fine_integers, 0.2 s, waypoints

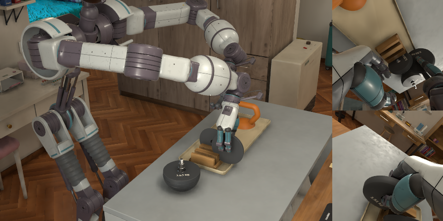R 734 26 91, 1 -1 -100, 2 -100 1, 5, tips 22 47 152, 34 72 154, 9 72 154. L 606 178 206, 1 -100 0, 0 0 100, 40, tips 21 -28 153, 30 -89 154, 6 -88 154. Base. Camera 1370 -1358 1004, -49 75 -45, 84 54 -3
73372,2561,9080,31294,293,92,470,2221,4695,15185,3365,7172,15411,946,7239,15368,60635,17838,20580,15735,96,29,4037,2148,-2783,15310,2981,-8878,15441,568,-8842,15433,0,0,0

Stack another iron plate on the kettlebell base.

73363,2728,9530,31400,340,106,0,2484,7341,14043,3094,5611,14799,723,5825,14682,60635,17859,20559,15732,97,27,4045,2157,-2817,15309,2978,-8902,15445,570,-8876,15432,2,5,1
